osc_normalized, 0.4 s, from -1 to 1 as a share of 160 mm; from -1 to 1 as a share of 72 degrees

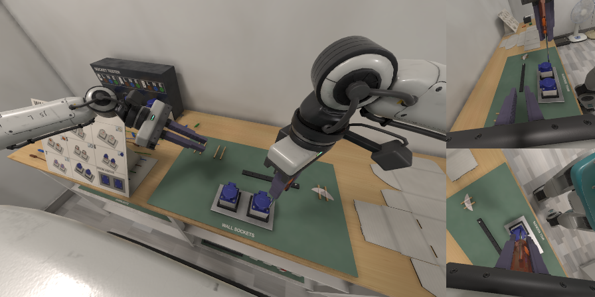R 347 -51 222, 0 0 -100, -79 61 0, 25. L 431 187 215, 26 -79 -55, -96 -18 -19, 20. Base. Camera 145 25 545, 64 21 -74, 31 -95 0

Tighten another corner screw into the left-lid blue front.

[-0.001, -0.003, -0.034, 0.000, -0.002, -0.409, 1.00, 0.000, 0.000, 0.000, 0.000, 0.000, 0.000, 0.69, 0.000, 0.000, 0.000]
